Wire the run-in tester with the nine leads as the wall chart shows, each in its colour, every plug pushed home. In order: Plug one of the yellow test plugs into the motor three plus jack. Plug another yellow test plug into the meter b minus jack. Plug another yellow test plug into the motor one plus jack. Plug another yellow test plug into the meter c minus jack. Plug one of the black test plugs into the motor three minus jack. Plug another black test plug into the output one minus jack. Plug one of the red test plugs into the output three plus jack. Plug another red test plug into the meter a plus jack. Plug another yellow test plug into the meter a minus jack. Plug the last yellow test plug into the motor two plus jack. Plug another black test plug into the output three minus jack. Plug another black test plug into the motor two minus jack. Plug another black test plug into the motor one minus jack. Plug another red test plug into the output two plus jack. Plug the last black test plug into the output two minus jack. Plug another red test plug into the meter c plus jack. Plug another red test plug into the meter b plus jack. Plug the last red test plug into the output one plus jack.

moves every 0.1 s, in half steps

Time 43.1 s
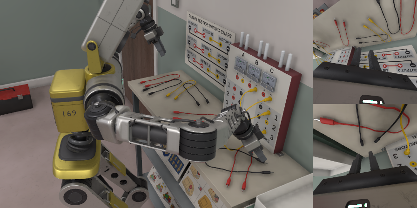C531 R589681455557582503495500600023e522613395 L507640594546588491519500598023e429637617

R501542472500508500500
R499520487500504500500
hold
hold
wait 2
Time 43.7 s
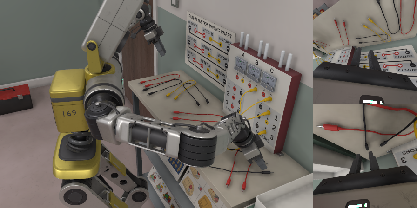C531 R589685453557582501498500600023e522616394 L507640594546588491519500598023e429637617

R506510503500502500500
R513520505
R518530508500504500500
R522536509500506500500
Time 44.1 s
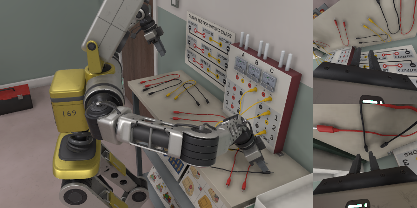C531 R592689454557582500500500600023e524618397 L507640594546588491519500598023e429637617

R518536508
R513530505e509508516
R507520502
R504512502
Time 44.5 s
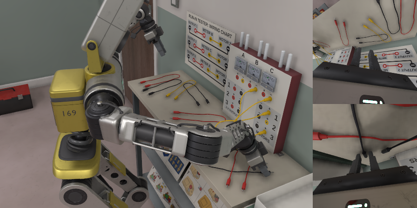C531 R595696455557582499502500600023e526621401 L507640594546588491519500598023e429637617

hold
R500504500
R500504500500500500477
hold
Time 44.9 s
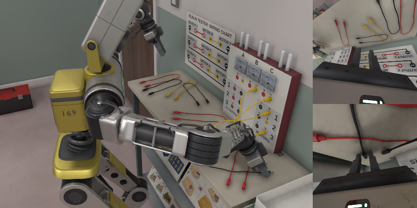C531 R595696455558582499502500600011e526622401 L507640594546588491519500598023e429637617

hold
hold
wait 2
R496496498
R492486497
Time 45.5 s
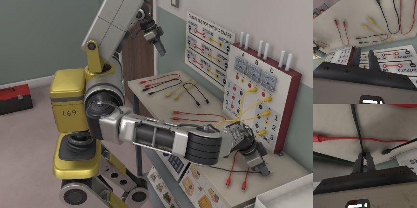C531 R594696455558582499502500600010e526622401 L507640594546588491519500598023e429637617

R482468492
R467458485
R440458474
R421462467
